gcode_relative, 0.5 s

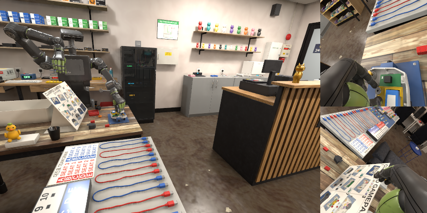R 424 -44 1107, 0 0 -100, 100 0 0, 96, tips 15 -12 123, 21 106 124, 4 106 125, -13 107 122, -28 104 102. L 595 311 806, 0 0 -100, -88 -47 0, 8, tips 14 -31 124, 16 -63 125, 6 -44 74, -10 -40 65, -22 -39 59. Base. Camera 1747 137 1244, -86 40 -32, 41 91 4

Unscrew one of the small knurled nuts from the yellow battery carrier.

T2 G91 G1 X3.1 Y1.3 Z-1.0 A0.2 B0.6 C-34.7 S10.3
T2 M100 (thumb) 0.8 1.7 0.0
T2 M100 (index) -1.0 -0.1 0.1
